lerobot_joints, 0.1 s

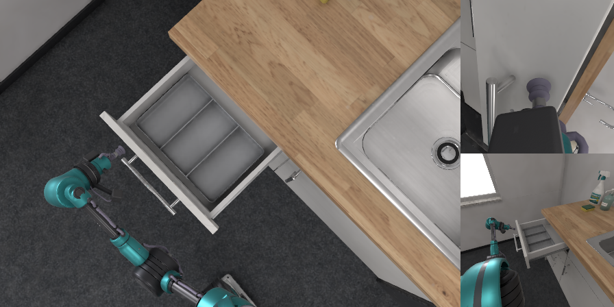R joints 78 -18 9 79 98 102 123, 581 -244 841, 1 -84 -53, 44 -48 76, 40. Torso joints 326. Camera 288 -334 2017, 8 -8 -99, -70 -72 0
{"j1.pos": 78.3, "j2.pos": -18.1, "j3.pos": 9.1, "j4.pos": 79.2, "j5.pos": 98.0, "j6.pos": 101.9, "j7.pos": 122.5, "grip.pos": 100, "t1.pos": 326.2}

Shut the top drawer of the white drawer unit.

{"j1.pos": 77.9, "j2.pos": -18.0, "j3.pos": 8.9, "j4.pos": 78.6, "j5.pos": 98.0, "j6.pos": 101.1, "j7.pos": 123.3, "grip.pos": 100, "t1.pos": 326.2}
